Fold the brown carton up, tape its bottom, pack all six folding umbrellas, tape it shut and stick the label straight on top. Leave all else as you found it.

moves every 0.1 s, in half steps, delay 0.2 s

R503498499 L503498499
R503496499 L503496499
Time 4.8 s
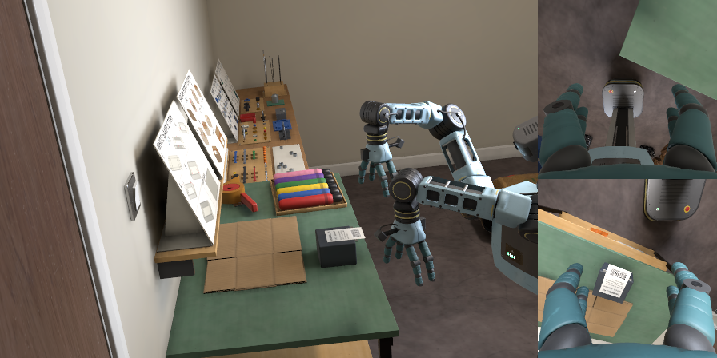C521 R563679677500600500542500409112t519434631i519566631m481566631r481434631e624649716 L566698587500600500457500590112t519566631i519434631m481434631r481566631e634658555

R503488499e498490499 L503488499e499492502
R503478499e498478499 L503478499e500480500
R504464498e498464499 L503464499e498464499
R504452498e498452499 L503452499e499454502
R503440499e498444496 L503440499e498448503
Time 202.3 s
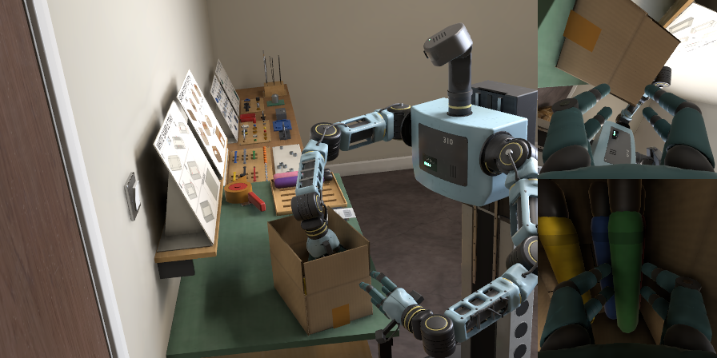C521 R521716621526596509591473531043t519470630i519529630m481529630r481470630e527645688 L542698566456500590455413478044t518530631i519470631m481470631r481530631e630683558

R501488503i500506500m500506500
R497472501i500504500
R491448499i500502500
R488424497500500504500i500499500m500500499
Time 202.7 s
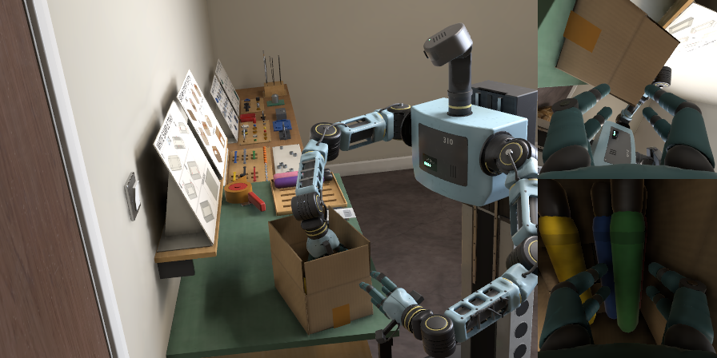C521 R521715621526596509591473531054t519467631i519537631m481537631r481467631e527644688 L542698566456500590455413478044t518530631i519470631m481470631r481530631e630683558

R488396497497500508500i500497500m500497500
R491374499496500514500i500496500m500496500
R494360501495498516500m500496500
R496356507494498517500
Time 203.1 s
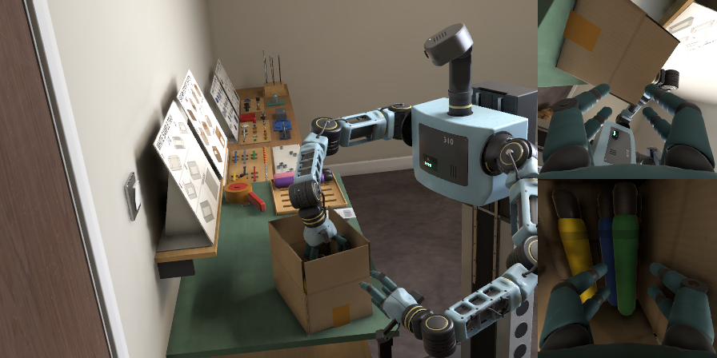C521 R519703620523597508592476531053t519467631i519536631m481536631r481467631e527637690 L542698566456500590455413478044t518530631i519470631m481470631r481530631e630683558

R496368521496500514500
R496386547495500511500
R496422585499500506500
R495454617e483468614
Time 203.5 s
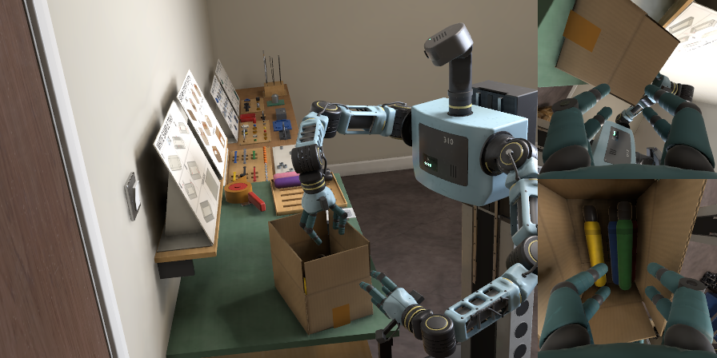C521 R518680621514599505593485532050t519467631i519534631m481533631r481467631e527625695 L542698566456500590455413478044t518530631i519470631m481470631r481530631e630683558

R496482639500500500500
R497496649499502497500
R498506650495506497500
R498510650492512495500
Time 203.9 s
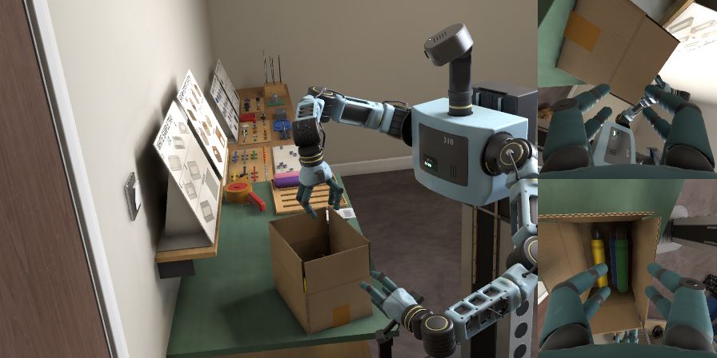C521 R517673642511599503594489532050t519467631i519534631m481533631r481467631e525621716 L542698566456500590455413478044t518530631i519470631m481470631r481530631e630683558

R497514652487520494500
R497514652481526493500
R497516652475536491500
R499518653469544490500
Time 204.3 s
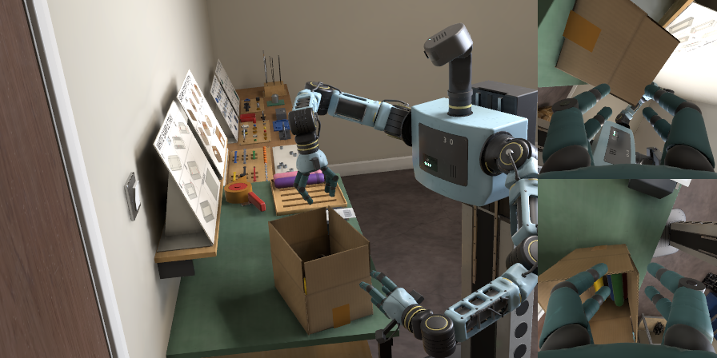C521 R516674663513599496596489526050t519467631i519534631m481533631r481467631e528626744 L542698566456500590455413478044t518530631i519470631m481470631r481530631e630683558

R500522651464554489500
R500522651464560489500
R501524649463566491500
R501524649465570492500e670604590
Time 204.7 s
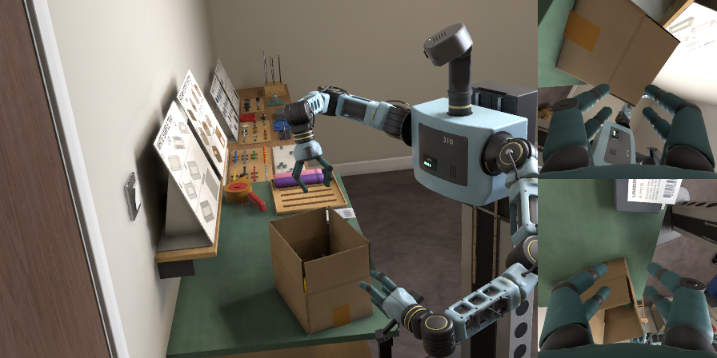C521 R516677687513596474599487504050t519467631i519534631m481533631r481467631e545640772 L542698566456500590455413478044t518530631i519470631m481470631r481530631e630683558

R501526649468572494500
R502526648474574496500
R503528646484572495500
R502528645493568493500e624554502
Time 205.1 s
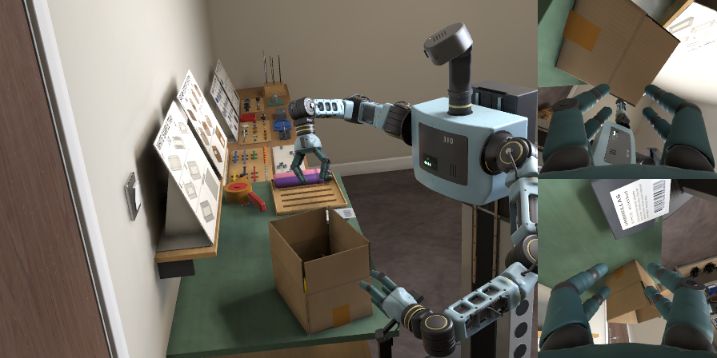C521 R515681713499586450591480464050t519467631i519534631m481533631r481467631e574657784 L542698566456500590455413478044t518530631i519470631m481470631r481530631e629683558

R502528645500564493500e602538495
R500530644503562492500e584526491
R500530644506558490500e566512492
R500530644509556489500e552502492
